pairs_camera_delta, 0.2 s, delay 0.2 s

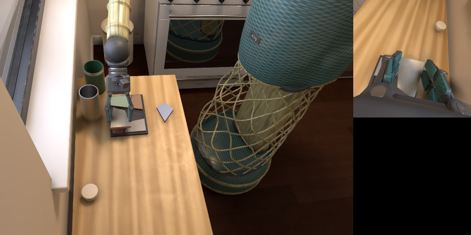R -204 -4 1038, -1 97 22, -98 3 -18, 59. Camera 925, 12 -60 -79

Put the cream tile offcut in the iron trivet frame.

position x=-8 y=-26 z=+43 rotation rx=+1.0 ry=-5.8 rz=-8.2 grip=-11
